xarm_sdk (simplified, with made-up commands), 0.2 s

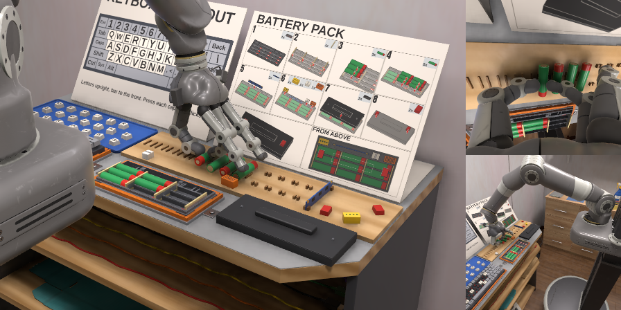R 659 127 27, 0 -20 -98, -3 -98 20, 10, tips 0 -18 158, 30 109 170, 0 15 160, -30 106 170. Base. Camera -289 -550 589, 76 49 -43, 55 -83 2
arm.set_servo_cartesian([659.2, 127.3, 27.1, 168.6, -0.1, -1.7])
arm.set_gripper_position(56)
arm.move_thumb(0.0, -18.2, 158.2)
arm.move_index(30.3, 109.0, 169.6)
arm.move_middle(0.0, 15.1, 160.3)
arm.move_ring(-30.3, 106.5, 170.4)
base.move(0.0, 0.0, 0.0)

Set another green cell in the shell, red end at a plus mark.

arm.set_servo_cartesian([653.0, 128.2, 38.9, 168.6, -0.1, 1.3])
arm.set_gripper_position(0)
arm.move_thumb(0.0, -14.3, 156.1)
arm.move_index(30.3, 109.0, 168.6)
arm.move_middle(0.0, 9.6, 157.8)
arm.move_ring(-30.3, 99.5, 174.4)
base.move(0.2, 0.0, 0.0)
